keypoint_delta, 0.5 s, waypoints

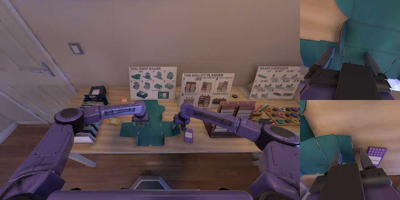R 203 676 352, -8 100 1, 100 8 2, 56. L -67 700 385, 0 100 0, 100 0 1, 94. Base. Head 0 48. Camera 715, 0 74 67, 100 0 0

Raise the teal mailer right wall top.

R480494502500500500500500500 L501510501503500498494499498 E500500
